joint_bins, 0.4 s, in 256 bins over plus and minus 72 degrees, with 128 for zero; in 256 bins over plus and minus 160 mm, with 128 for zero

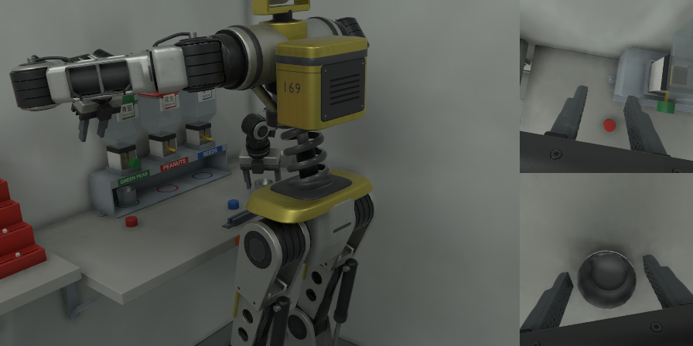R joints 54 43 -99 115 37 -88 138, 336 -204 35, 19 -28 -94, -83 -56 0, 79. L joints 82 55 -86 112 59 -76 63, 508 229 254, 48 3 -88, 4 -100 0, 42. Torso joints 461. Base. Camera -812 870 610, 70 -64 -32, -69 -73 -4

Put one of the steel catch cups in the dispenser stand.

128 128 128 128 128 128 128 115 128 128 128 128 128 128 128 96 128 128 128 128
